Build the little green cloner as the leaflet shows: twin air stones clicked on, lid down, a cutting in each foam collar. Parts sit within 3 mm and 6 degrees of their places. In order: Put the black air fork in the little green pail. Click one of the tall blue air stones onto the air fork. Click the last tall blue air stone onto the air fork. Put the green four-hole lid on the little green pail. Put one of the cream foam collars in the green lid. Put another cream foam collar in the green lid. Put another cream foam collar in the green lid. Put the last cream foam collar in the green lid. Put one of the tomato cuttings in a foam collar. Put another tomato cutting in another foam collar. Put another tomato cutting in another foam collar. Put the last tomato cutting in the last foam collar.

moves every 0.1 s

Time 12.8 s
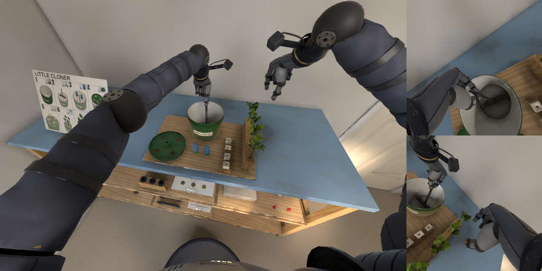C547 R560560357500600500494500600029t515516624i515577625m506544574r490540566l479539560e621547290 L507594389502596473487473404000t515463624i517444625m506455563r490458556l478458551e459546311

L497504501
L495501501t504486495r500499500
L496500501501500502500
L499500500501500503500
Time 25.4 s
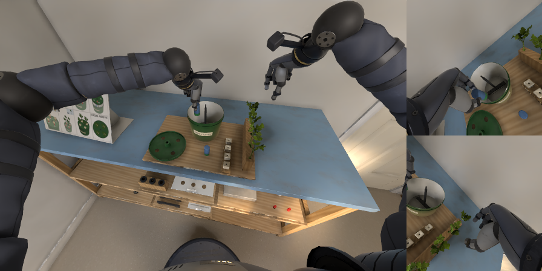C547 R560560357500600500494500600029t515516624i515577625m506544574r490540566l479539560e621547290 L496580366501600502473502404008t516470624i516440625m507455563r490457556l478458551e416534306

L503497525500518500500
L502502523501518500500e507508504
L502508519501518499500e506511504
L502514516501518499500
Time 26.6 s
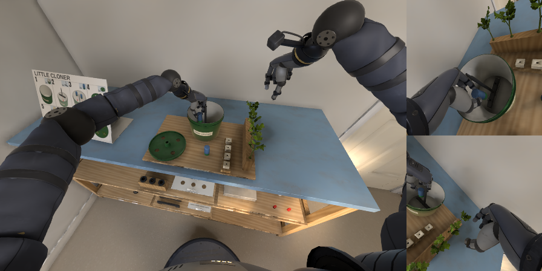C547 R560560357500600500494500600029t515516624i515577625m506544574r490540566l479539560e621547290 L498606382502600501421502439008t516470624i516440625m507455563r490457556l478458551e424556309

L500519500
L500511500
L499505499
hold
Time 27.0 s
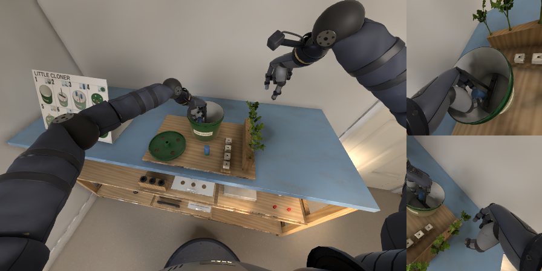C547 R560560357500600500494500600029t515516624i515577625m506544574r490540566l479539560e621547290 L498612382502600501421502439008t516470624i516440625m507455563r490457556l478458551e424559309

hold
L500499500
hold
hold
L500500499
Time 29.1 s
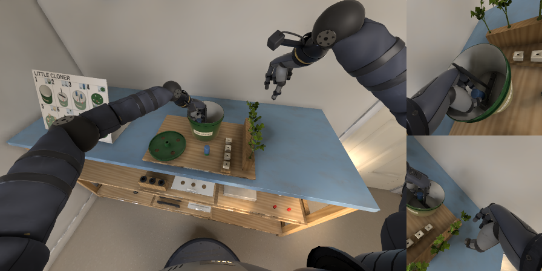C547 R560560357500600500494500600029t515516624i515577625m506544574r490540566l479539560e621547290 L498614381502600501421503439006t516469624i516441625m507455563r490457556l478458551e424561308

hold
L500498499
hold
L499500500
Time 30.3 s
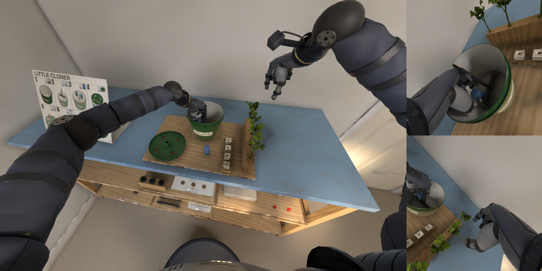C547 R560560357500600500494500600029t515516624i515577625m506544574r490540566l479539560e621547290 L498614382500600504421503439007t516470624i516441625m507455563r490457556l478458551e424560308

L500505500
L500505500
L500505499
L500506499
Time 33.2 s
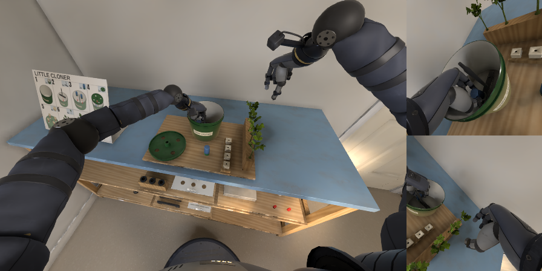C547 R560560357500600500494500600029t515516624i515577625m506544574r490540566l479539560e621547291 L498617380500600503421502439008t516471624i516440625m507455563r490457556l478458551e423562308

L500504500
L500502499
hold
hold
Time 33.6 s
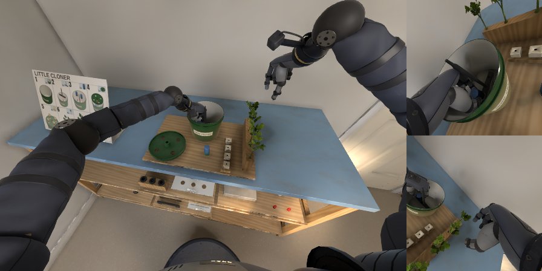C547 R560560357500600500494500600029t515516624i515577625m506544574r490540566l479539560e621547290 L498618380500600503421502439008t516471624i516440625m507455563r490457556l478458551e423563308

hold
L500504500t502478492i504520492
L500508500t503469487i506529486
L500510499t503468486i505530485
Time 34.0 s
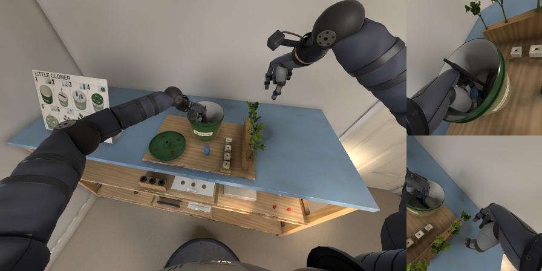C547 R560560357500600500494500600029t515516624i515577625m506544574r490540566l479539560e621547291 L498619381501600504421503439007t515470624i516440625m507455563r490457556l478458551e423564308

L500513499
Lt505469487
Lt504469487i505531484
L499506499
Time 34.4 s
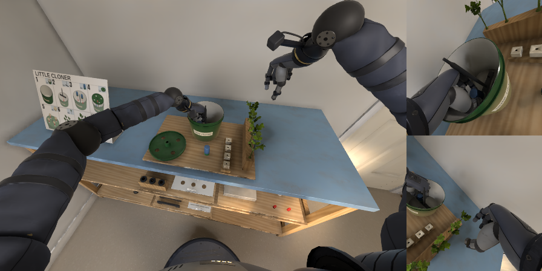C547 R560560357500600500494500600029t515516624i515577625m506544574r490540566l479539560e621547291 L498619381501600504421503439008t514470624i516439625m507455563r490457556l478458551e423564308

L499501499
L499501499
L499501499
hold
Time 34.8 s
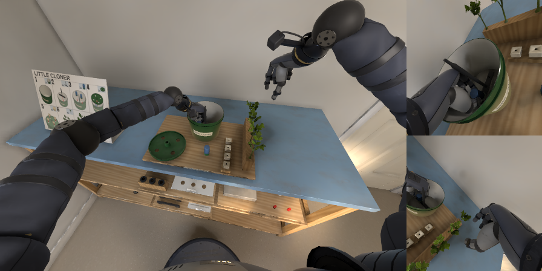C547 R560560357500600500494500600029t515516624i515577625m506544574r490540566l479539560e621547290 L498619380501600503421502439008t514470624i517439625m507455563r490457556l478458551e423564308

hold
hold
L500501500
Re503492496
Re505484493
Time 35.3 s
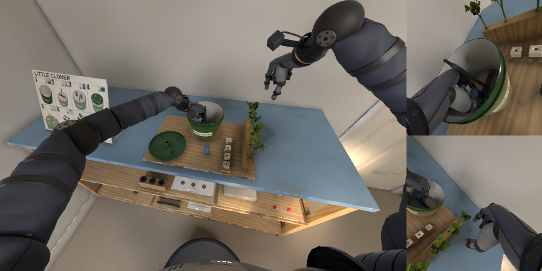C547 R560560357500600500493500600029t515516624i515577625m506544574r490540566l479539560e621546290 L498619380501600503421502439009t514471624i517438625m507455563r490457556l478458551e423564308

Re505481492
Re504481492
Re503480492
Re503482492
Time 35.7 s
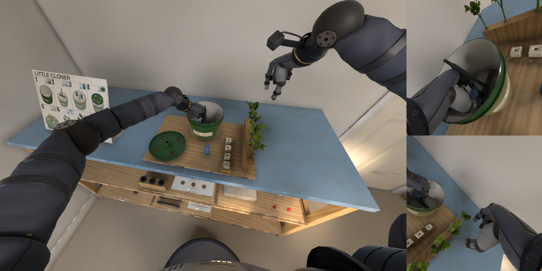C547 R560560357500600500494500600029t515516624i515577625m506544574r490540566l479539560e623537287 L498619380501600503421502439009t514471624i517438625m507455563r490457556l478458551e423564308

Re502481492
Re501481492
Re500482493
hold
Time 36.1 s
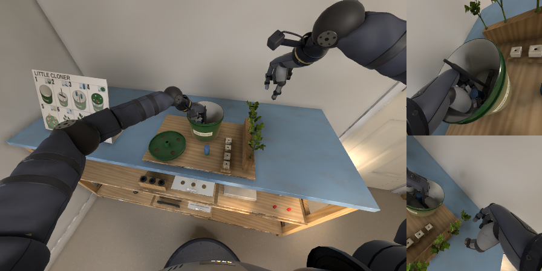C547 R560560357500600500494500600029t515516624i515577625m506544574r490540566l479539560e623529283 L498619380501600503421502439009t514471624i517438625m507455563r490457556l478458551e423564308

Re500494498
hold
hold
Lt505469488i505532485
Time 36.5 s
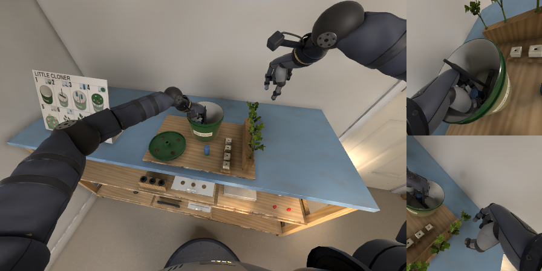C547 R560560357500600500494500600029t515516624i515577625m506544574r490540566l479539560e623528283 L498619380501600503421502439010t514471624i516438626m507455563r490457556l478458551e423564308

Lt502485496i502516495
L500500500t500501500i501500500
Lt500501500i500499500
L500499500t500502500i500498500
L500493500t500503500i500497500
L500485500t501505500i500494500m500501503r500501502l500501502
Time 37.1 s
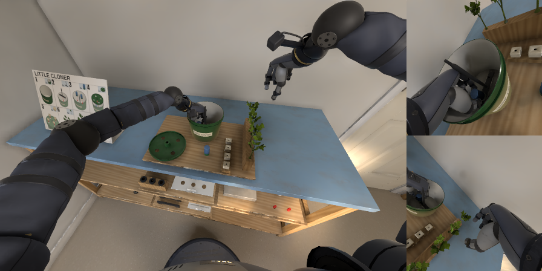C547 R560560357500600500494500600029t515516624i515577625m506544574r490540566l479539560e623528283 L498618380500600503421502439014t514474624i517435626m507455563r490457556l478458551e423563308

L500476500t501503500i499495499m500500506r500501504l500501503e497484502
L500470500t501501500m500500506r501503505l501503504
L500463500m499500506r500501506l501501505
R499500500 L499459499499499500500i499500500m499501505r500500504
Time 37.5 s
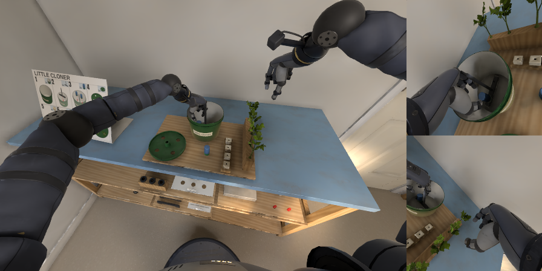C547 R560560357500600500494500600029t515516624i515577625m506544574r490540566l479539560e623528283 L498607380500600503421502439019t515477624i516430625m507455569r490460560l478461555e422556309

R493499498500504500500 L493457498499497500500m500500502r500499503l500500503
R484500495500508500500 L486459495500497499500m500500502r500500502
R474507493501512500500 L472473489500498499500r500500502l500500502e472484490
R467516492501516499500 L460489484499498500500e462493484
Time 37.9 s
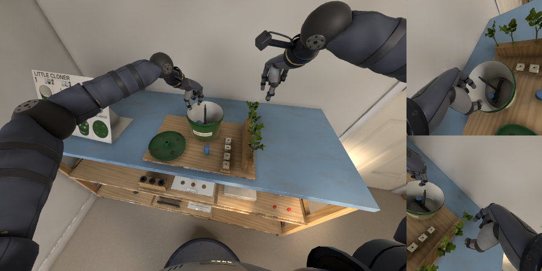C547 R553561356500600500505500600029t515516624i515577625m506544574r490540566l479539560e619525287 L491589378501600503423503436019t515477624i515430625m506456573r490459565l478461559e414548306

R465525491500518499500 L456503480499498500500r500500501l501500501e459502481
R465531491500518500500 L459515478m500500501
R466535492500518500500e466496529 L465523477499499500500
R466536492501518500500 L471528476499499500500
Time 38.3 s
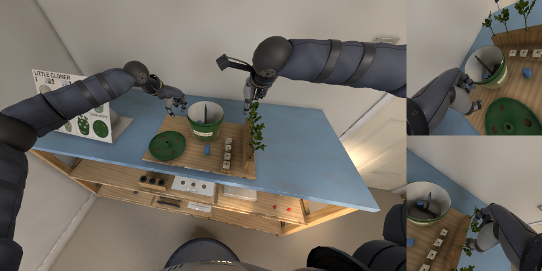C547 R541572352500600501528499596029t515516624i515577625m506544574r490540566l479539560e607523299 L476592370501600503425503434019t515477624i515430625m506456574r490459566l479461560e398550297

R466537491501518500500 L474533475499499500500
R465537490500518500500 L476536476499498499500
R466536491500518500500 L479538478
R468537492501517499500e452515523 L482538481500499500500e484513481
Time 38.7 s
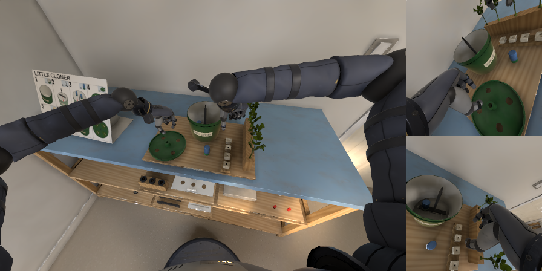C547 R524590348501600501556498583029t515516624i515577625m506544574r490540566l479539560e587527312 L463609358502600502426503432019t515477624i515430625m506456574r490459566l479461560e387558287

R470539492501514500500e454518518 L489533488500499500500e491510488
R470540492500511500500e459522515 L495525495e497509495
R472541493500509500500e460527512 L499515499
R475539494500507500500e466526508
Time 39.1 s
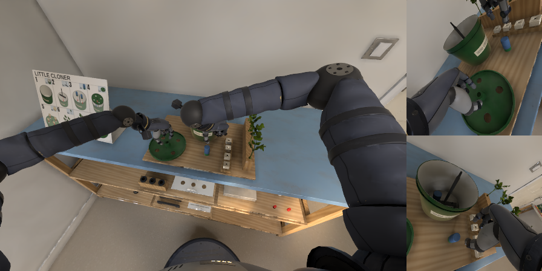C547 R511608345502600502570497572029t515516624i515577625m506544574r490540566l479539560e568537319 L460621355502600502427503432019t515477624i515430625m506456574r490459566l479461560e384562284

R485528495500504500500
R495515498
R500505500 L501498499500499500500
hold
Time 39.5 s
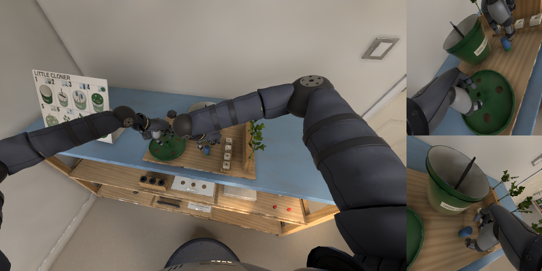C547 R507616344502600502572497569029t515516624i515577625m506544574r490540566l479539560e563542320 L460621355502600502427503431019t515477624i515430625m506456574r490459566l479461560e384562284

L500500500
R500500500
hold
hold
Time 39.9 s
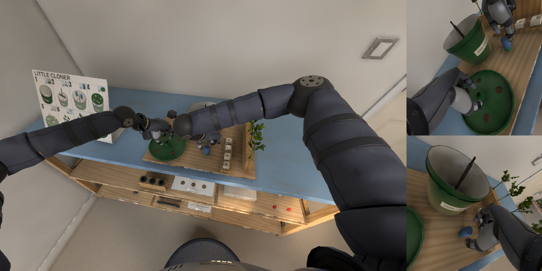C547 R507616344502600502572497569029t515516624i515577625m506544574r490540566l479539560e563542320 L460621355502600502428503431019t515477624i515430625m506456574r490459566l479461560e384562284

hold
R500506500t500506500i500495500
R500512500501500501500
R500513500t500506500i500495500
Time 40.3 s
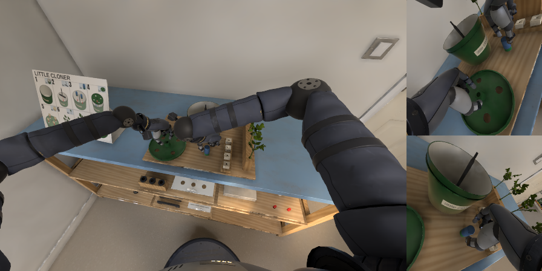C547 R507618344502600502572497569023t515521625i516574625m506544574r490540566l479539560e563544320 L460621355502600502428503431019t515477624i515430625m506456574r490459566l479461560e384562284

R500509500t500505500i500495500
R499505500t500504500
Rt500504500i500495500
Rt500505500i500495500
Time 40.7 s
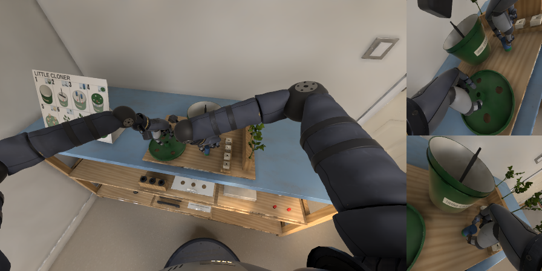C547 R506621344501600502572497569014t515526625i516568625m506544574r490540566l479539560e562546320 L460621355502600502428503431019t515477624i515430625m506456574r490459566l479461560e384562284

Rt500505500i500495500
Rt500505500i500495500
Rt500503499i500497499
Rt501509497i501491497m500500498r500500498l500500498
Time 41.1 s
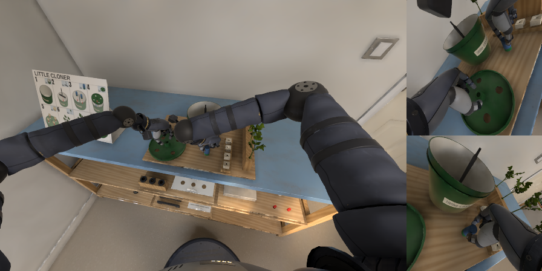C547 R506621344501600502572497569010t515529625i516565626m506544574r490540566l479539560e562546320 L460621355502600502428503431019t515477624i515430625m506456574r490459566l479461560e384562284

R501498500t501515495i502485495m500500497r500500497
R501488499t501516495i502484495m500500497r500500497l501500497
R500476498500498500500t501516495i502484495m500500497r500500497
R499463496500491500500t501516495m500500497r500500497l501501498e510473497
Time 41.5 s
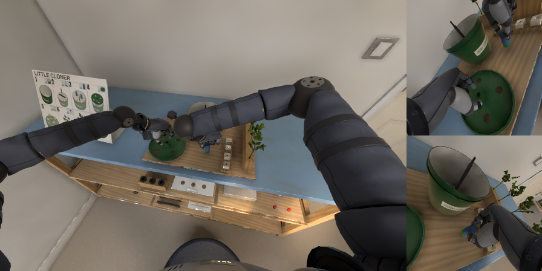C547 R507616344501600502571497570009t515530624i516564625m506544571r490540563l479539557e563543320 L460621355502600502428503431019t515477624i515430625m506456574r490459566l479461560e384562284

R500453495500484500500t501517495i502483495m500500497r500500497l501501498e516465494
R500450496500481500500m500500497r500500497l500500498
R501453500500481500500i503483494m500500497l500500498
R503460507499481500500t502518494m500500497r500501497l500500498
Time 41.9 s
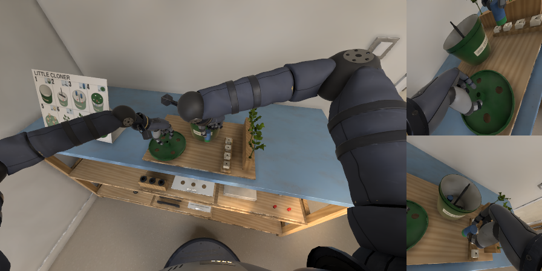C547 R507593343500600503548497588009t515530624i516564625m506544566r490540559l479540554e572529317 L460620355502600502428503431019t515477624i515430625m506456574r490459566l479461560e384561284

R505467514499481500500m500500497l500501498
R506473521500481500500e525486490
R507478526501481500500m500501498r500501499l500501498
R508483529500481500500
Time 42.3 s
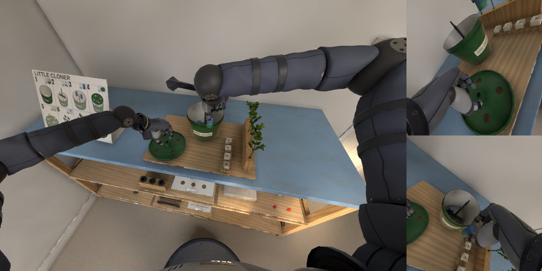C547 R509582353500600503520497598009t515530624i516564625m506545563r490541557l478541551e582523312 L460620355502600502428503431019t515477624i515430625m506456574r490459566l479461560e384562284

R508488531500481500500
R507495531501481501500r499501499
R506501531501481501500
R505506530500481500500
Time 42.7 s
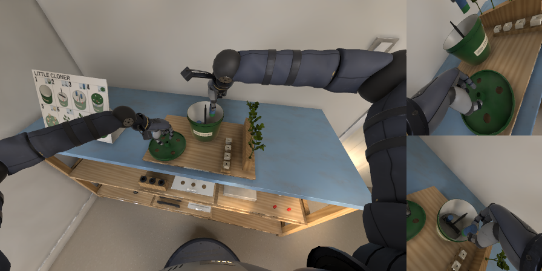C547 R512580366499600502492498600009t515530624i516564625m506545563r490542556l478541551e590527310 L460620355502600502428503431019t515477624i515430625m506456574r490459566l479461560e384562284

R504511528500481500500e508512500
R503515525501481501500e507513500
R503520521501481501500
R502527514500481500500
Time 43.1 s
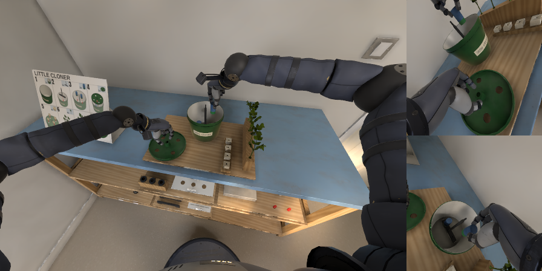C547 R514588377498600502464497593009t515530624i516564625m506545563r490542556l478542551e593533311 L460621355502600502428503431019t515477624i515430625m506456574r490459566l479461560e384562284

R501532507500482500500
R501537503500488501500
R500539500500494501500
R500536499e500515501
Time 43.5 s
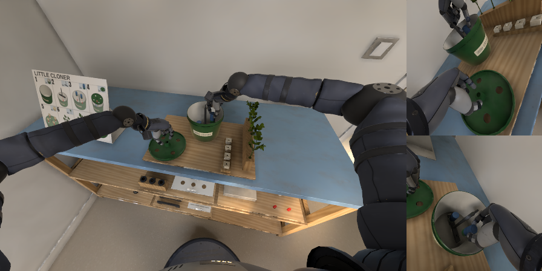C547 R514604378497600501449497586009t515530624i516564625m506545563r490542556l478542551e594543311 L460620355502600502428503431019t515477624i515430625m506456574r490459566l479461560e384562284

R500530499e496511503
R499520500
R499512500
R500506500
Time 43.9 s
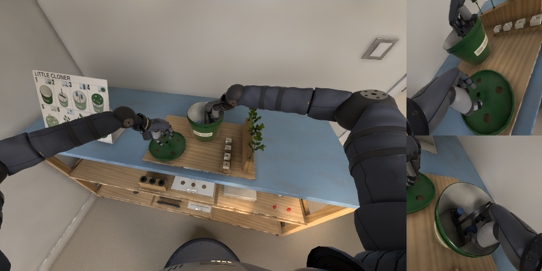C547 R514612378497600502449497586009t515530624i516564625m506545563r490542556l478542551e593547312 L460621355502600502428503431019t515477624i515430625m506456574r490459566l479461560e384562284

hold
hold
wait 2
R500500499501500499500
R499502498
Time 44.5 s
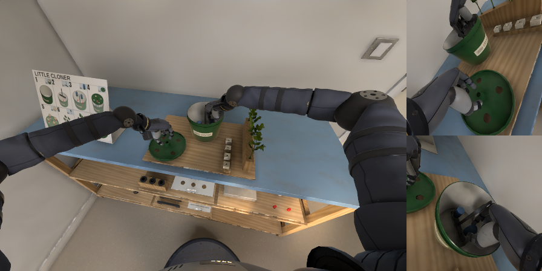C547 R514612378498600502449497586009t515530624i516564625m506545563r490542556l478542551e593547312 L460621355502600502428503431019t515477624i515430625m506456574r490459566l479461560e384562284

R499504497
R499505498
R500505499
R500505500501500500500
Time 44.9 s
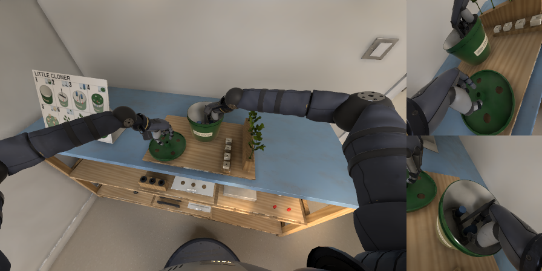C547 R513614377498600502449497586009t515530624i516564625m506545563r490542556l478542551e593548312 L460621355502600502428503431019t515477624i515430625m506456574r490459566l479461560e384562284

R500505500
R500505500
R500505500
R500505500
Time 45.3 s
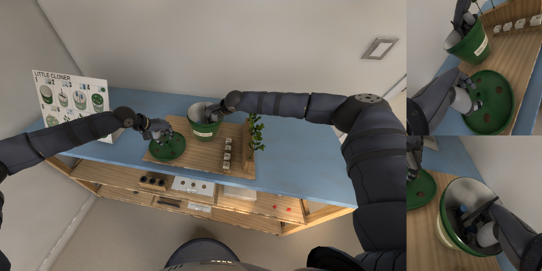C547 R513617377498600503450496586009t515530624i516564625m506545563r490542556l478542551e593550312 L460621355502600502428503431019t515477624i515430625m506456574r490459566l479461560e384562284

R500504500
R500503500
hold
hold
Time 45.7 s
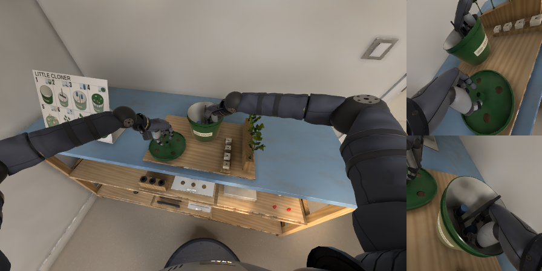C547 R513617377498600504450496586009t515530624i516564625m506545563r490542556l478542551e592550313 L460621355502600502428503431019t515477624i515430625m506456574r490459566l479461560e384562284

R500505500
R500507500t504526490i504475490r500501500
R501510499t505531487i505470487
R501512499t504531487i503470486
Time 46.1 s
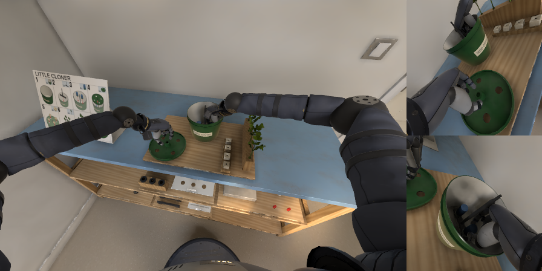C547 R513618378497600504450495586008t515531624i517564625m506545563r490543556l478542551e592551313 L460621355502600502428503431019t515477624i515430625m506456574r490459566l479461560e384562284

R501512500500500499500i502469486
R501511500t506531487
R501506500
R501501501
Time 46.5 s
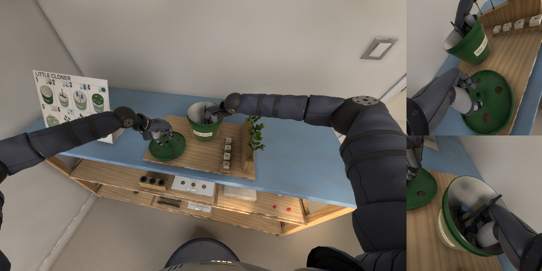C547 R513618377497600504450495586008t515531624i516563625m506545563r490543556l478542551e592551313 L460621355502600502428503431019t515477624i515430625m506456574r490459566l479461560e384562284

R501500501
hold
hold
R501500500t504525491i503477491 Lt500505500i500495500
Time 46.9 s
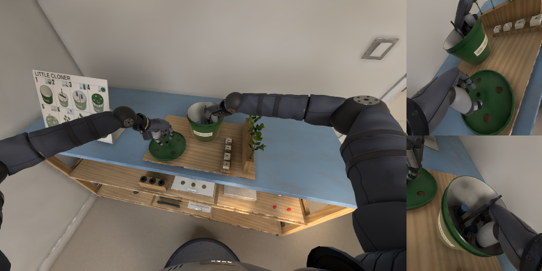C547 R513618377498600504449495586008t515531624i516563625m506545563r490543556l478542551e593551312 L460621355502600502428503431019t515477624i515430625m506456574r490459566l479461560e384562284

Rt502509498i501492498 Lt500507500i500493500
R500499500t500499500i500501500
R500498500t500498500i500502500
R500492500t500497500i500503500
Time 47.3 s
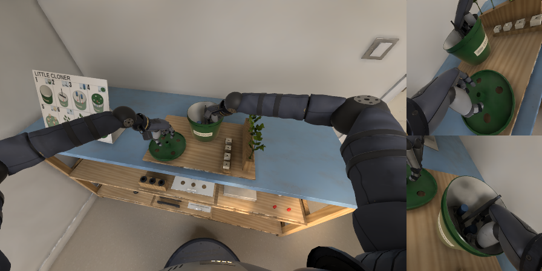C547 R513617377498600504450496586012t515528624i516566625m506545563r490543556l478542551e593551312 L460621355502600502428503431029t515483624i515423625m506456574r490459566l479461560e384562284

R500484500t500496500i500503500e501489500
R500475500t500495500i500504500m500499505r500499502l500499504e502484499 Le500500500
R500468499500501500500t500497500i499502500m500499506r500498506l500499503e503483498
R503463499499506500500m500500506r500499504l501498505e502481498
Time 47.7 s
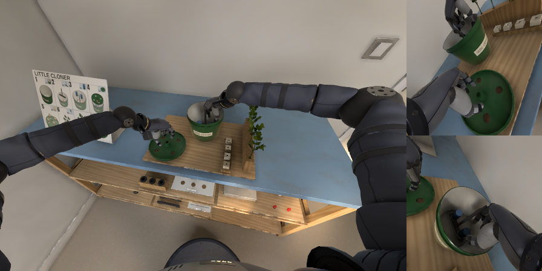C547 R513607377498600504450495587018t515524624i516570625m506544567r490542559l478541553e594545312 L460621355502600502428503431029t515484624i515423625m506456574r490459566l479461560e384562284

R507461497499511500500m500500506l500500503e504478496
R517461492499514500500m500500502r500500502l500500503
R527461488498515499500m500500502l500500503
R533462487498514499500m500500502r500500502l501500502
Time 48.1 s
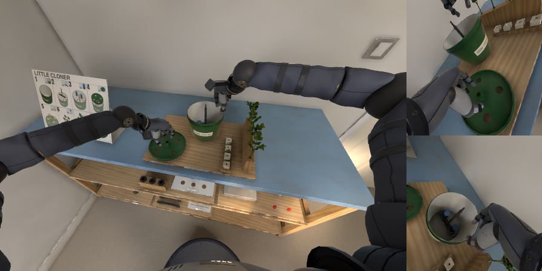C547 R520590374499600503468497595018t515523624i515570625m506544571r490541562l478540557e599535308 L460620355502600502428503431029t515484624i515423625m506456574r490459566l479461560e384562284

R535464486499512500500r500500502
R537466485499511500500m500500502r500500502l501500501e524483479
R538467484498511499500r500500502
R539469484498508499500l500499501
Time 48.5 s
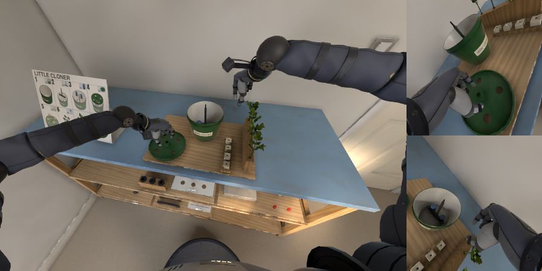C547 R538573366500600501487499599018t515523624i515570625m506544574r490541565l479540559e609528299 L460620355502600502428503431029t515484624i515423625m506456574r490459566l479461560e384562284

R540471483499505499500r500499501
R542473483499504500500r500499501
R541475483499504500500
R533481486499503499500e518498477
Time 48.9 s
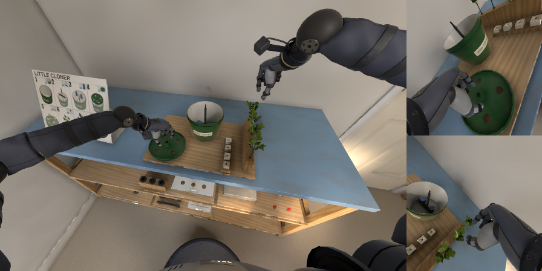C547 R555562359500600501493499600018t515523624i515570625m506544574r490540566l478539560e620528287 L460620355502600502428503431029t515484624i515423625m506456574r490459566l479461560e384562284

R523489490499502499500
R511495496
hold
hold
